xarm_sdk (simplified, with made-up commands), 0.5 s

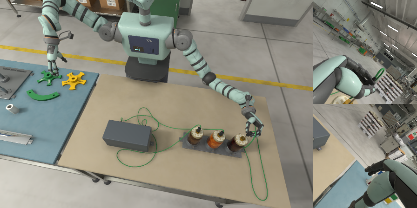R 420 -359 317, 0 0 -100, 100 0 0, 81, tips 13 -10 103, 18 89 104, 3 90 105. L 570 602 222, 86 -51 2, -51 -86 -2, 11, tips 12 -25 105, 18 -48 106, 3 -49 105. Base. Camera 936 216 916, -54 -8 -84, -17 99 1
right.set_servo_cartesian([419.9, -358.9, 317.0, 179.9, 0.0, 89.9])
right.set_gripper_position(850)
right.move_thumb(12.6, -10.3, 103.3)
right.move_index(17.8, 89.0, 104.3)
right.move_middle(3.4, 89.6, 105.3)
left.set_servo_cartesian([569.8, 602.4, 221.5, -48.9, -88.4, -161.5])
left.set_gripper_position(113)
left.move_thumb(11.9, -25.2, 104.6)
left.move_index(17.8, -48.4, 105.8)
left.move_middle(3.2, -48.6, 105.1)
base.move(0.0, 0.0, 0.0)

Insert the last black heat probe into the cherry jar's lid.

right.set_servo_cartesian([419.9, -358.9, 317.0, 179.9, -0.1, 89.9])
left.set_servo_cartesian([570.4, 602.2, 210.1, -49.6, -88.4, -160.8])
left.set_gripper_position(0)
left.move_thumb(14.6, -41.2, 99.6)
left.move_index(17.0, -37.3, 101.6)
left.move_middle(3.8, -43.0, 102.3)
